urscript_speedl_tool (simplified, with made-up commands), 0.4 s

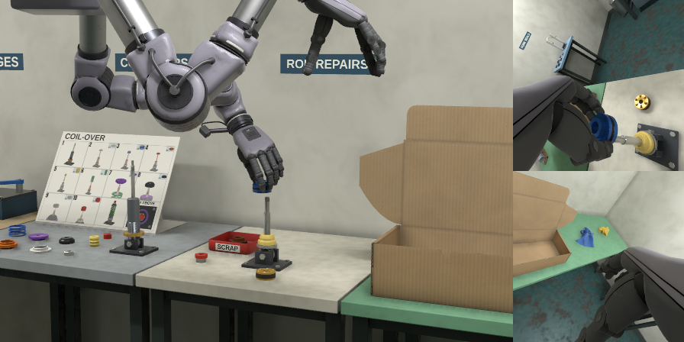R 147 23 1426, 0 100 0, 99 0 11, 96, tips 15 -12 123, 26 105 124, 5 106 125, -16 106 122, -40 102 103. L 10 304 1938, 29 95 11, -37 0 93, 39, tips 14 -21 124, 23 -75 125, 5 -75 126, -13 -68 122, -33 -69 110. Base. Camera 1286, 0 14 99, 100 0 0

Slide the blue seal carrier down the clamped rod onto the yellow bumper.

right: speedl(in_tool([0.000, 0.000, 0.000, 0.00, 0.00, 0.00]), a=5)
right: rq_move(0)
right: set_thumb([0.000, 0.000, 0.000])
right: set_index([0.000, 0.000, 0.000])
right: set_middle([0.000, 0.000, 0.000])
right: set_ring([0.000, 0.000, 0.000])
right: set_little([0.000, 0.000, 0.000])
left: speedl(in_tool([-0.018, 0.006, 0.033, 0.01, 0.00, 0.03]), a=5)
left: rq_move(191)
left: set_thumb([0.003, -0.002, 0.000])
left: set_index([0.000, 0.000, 0.000])
left: set_middle([0.000, 0.000, 0.000])
left: set_ring([0.000, 0.000, 0.000])
left: set_little([0.000, 0.000, 0.000])
set_base([0.000, 0.000, 0.000])
